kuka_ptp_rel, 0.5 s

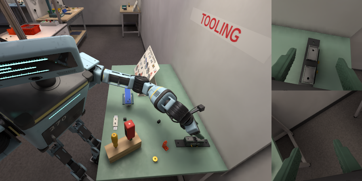R joints 96 70 -25 130 -95 103 41, 436 -340 1183, 63 10 -77, 17 -99 1, 58. L joints 101 25 -64 67 -149 83 63, 751 269 1003, 61 31 -72, 46 -89 1, 72. Torso joints 421. Base. Camera 619 -203 1590, -34 67 -66, 89 46 1

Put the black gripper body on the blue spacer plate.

R: PTP_REL {A1 -0.31, A2 0.06, A3 -0.08, A4 0.05, A5 -0.14, A6 -0.21, A7 -0.02}
L: PTP_REL {A1 -0.26, A2 -0.02, A3 -4.44, A4 -2.47, A5 1.23, A6 -3.95, A7 2.62}
SET_torso({t1 1.0})
